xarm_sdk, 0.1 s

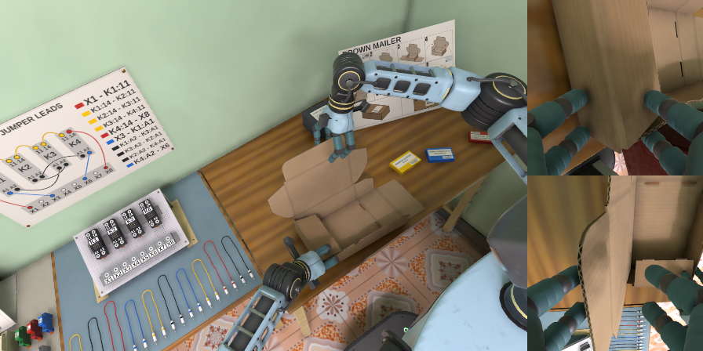R 539 -58 262, 1 21 -98, -100 7 0, 48, tips 19 -32 131, 19 32 131, -19 32 131, -19 -32 131. L 372 102 56, 21 -63 -75, -25 -77 59, 46, tips 18 31 130, 19 -31 131, -19 -31 131, -19 31 131. Base. Camera 105 281 888, 59 -18 -79, -50 -85 -18
right.set_servo_cartesian([539.4, -57.8, 262.2, -180.0, 12.1, -93.9])
right.set_gripper_position(365)
right.move_thumb(18.5, -31.8, 130.9)
right.move_index(18.6, 32.5, 130.8)
right.move_middle(-18.6, 32.2, 130.9)
right.move_ring(-18.6, -31.9, 131.2)
left.set_servo_cartesian([371.8, 101.8, 55.8, 141.8, -18.4, -3.9])
left.set_gripper_position(351)
left.move_thumb(18.5, 31.1, 130.3)
left.move_index(18.6, -31.2, 131.1)
left.move_middle(-18.6, -30.8, 130.8)
left.move_ring(-18.6, 31.3, 130.8)
base.move(0.0, 0.0, 0.0)

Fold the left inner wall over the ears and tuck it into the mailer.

right.set_servo_cartesian([501.3, -55.4, 266.7, -179.9, 12.1, -93.9])
right.set_gripper_position(366)
right.move_thumb(18.5, -31.6, 130.9)
right.move_index(18.6, 32.8, 131.3)
right.move_middle(-18.6, 32.8, 131.1)
right.move_ring(-18.6, -32.0, 131.1)
left.set_servo_cartesian([371.9, 102.0, 53.9, 142.1, -18.3, -3.9])
left.set_gripper_position(331)
left.move_thumb(18.2, 28.9, 130.2)
left.move_index(18.6, -30.6, 131.2)
left.move_middle(-18.6, -30.7, 130.9)
left.move_ring(-18.6, 30.2, 130.6)
